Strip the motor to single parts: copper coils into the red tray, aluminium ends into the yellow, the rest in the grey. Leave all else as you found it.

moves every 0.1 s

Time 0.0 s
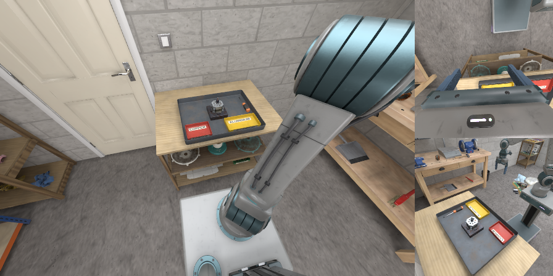C553 R598613352500600500402500478110e543519293

hold
B505500500
B517500500
B533500500
B545500500
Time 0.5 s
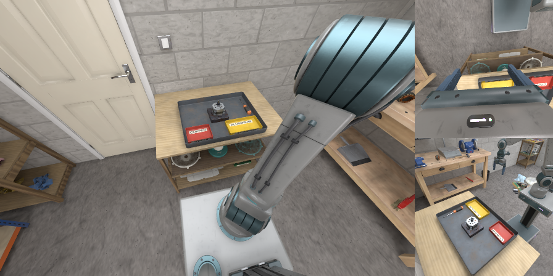C553 R598613352500600500402500478110e544519291

B552500500
B551500500
B544500500
B532500500
B516500500
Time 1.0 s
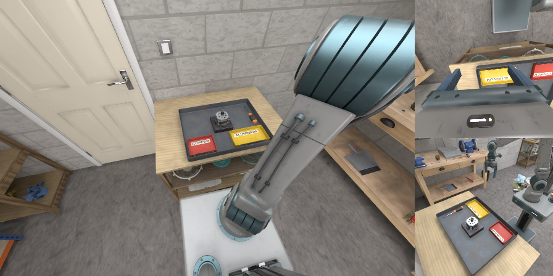C553 R598613351500600500402500478110e543519292

hold
hold
hold
hold
hold
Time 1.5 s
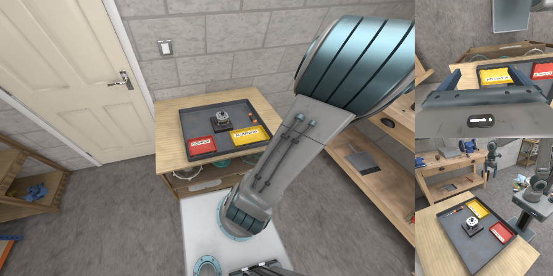C553 R598613352500600500402500478110e543519293

hold
R492502508500500500496
R483505517500500500488
R473508526
R467510532500499500493
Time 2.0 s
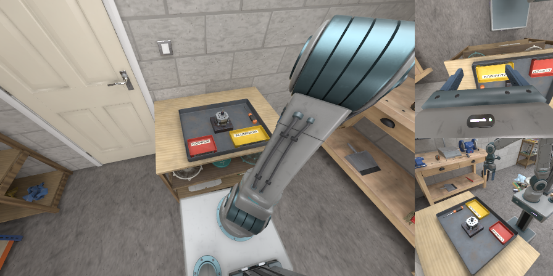C553 R589616360500600500402500478091e542519296

R465510534
R465510535500500500492
R465510534
R465510534500500500493
R466510534
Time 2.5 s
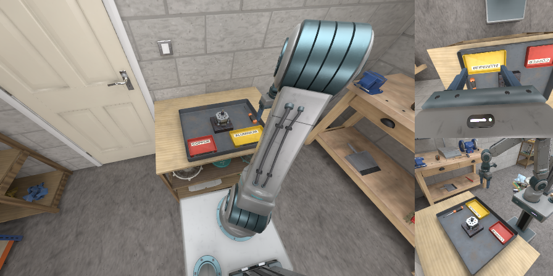C553 R570621379501600499403500478076e540522306

R465511534501499501492
R465511534
R465510535500500500493
R465510535500500500500
R466510534501499500492
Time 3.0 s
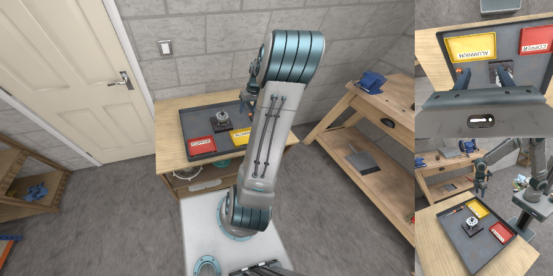C553 R551627397500600499403500477053e537528319

R466510534
R465510534500500500492
R465510534500500500500
R466511534501500500493
R468513531
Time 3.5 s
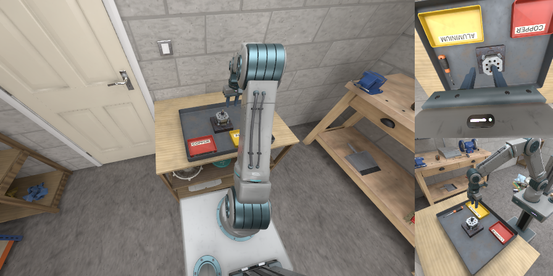C553 R532633416500600500403500477038e530538334

R472516527
R482518518500499500500
R491517509
R497514504
R499510501
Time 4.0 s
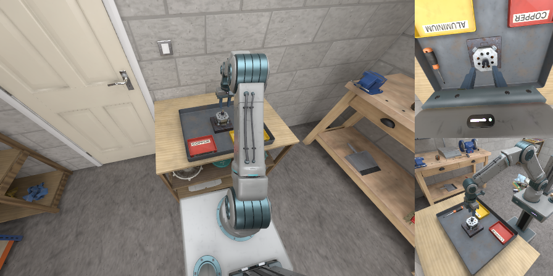C553 R525642423500600500403500476038e526546343

R500506500
hold
R501501500
hold
R500500500
hold
R499501500
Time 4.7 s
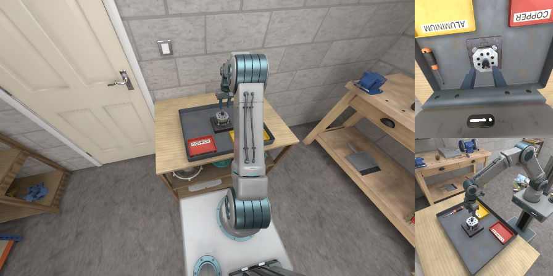C553 R525643423500600500403500476038e526547343

R498508501
R497517502500499500500
R497523502
R497523501
R499519500
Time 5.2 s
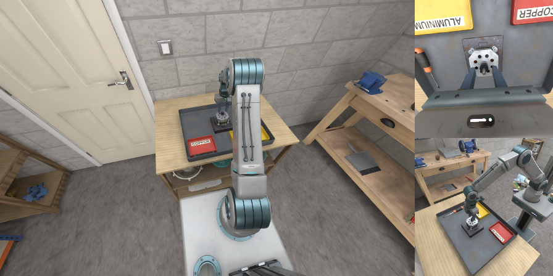C553 R523653424500600500403500475038e526551347

R500514500
R500509500
R500505500
R500502500
hold
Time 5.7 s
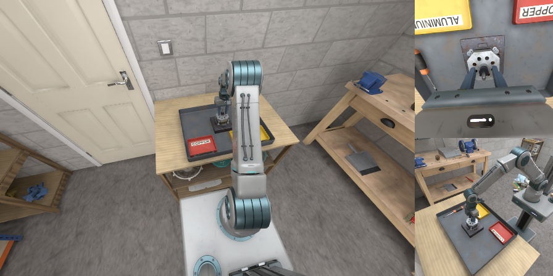C553 R523656424500600500403500475038e526553348

R500500500500500500462
hold
hold
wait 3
R500495500
R500491500
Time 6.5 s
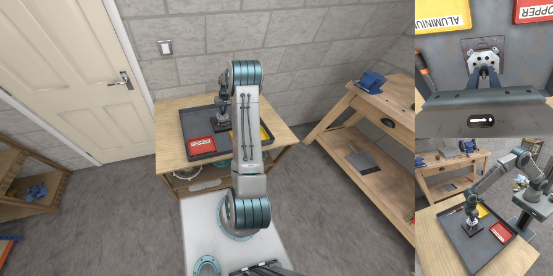C553 R523655424500600500403500475021e526552348

R500492500
hold
hold
R500488500
R501475500
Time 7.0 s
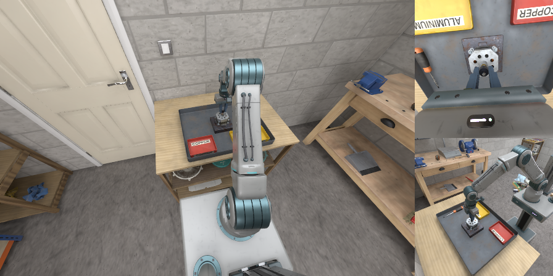C553 R523650424500600500403500475021e526551347

R504470499
R509474499
R519492499
R530511499
R538526499
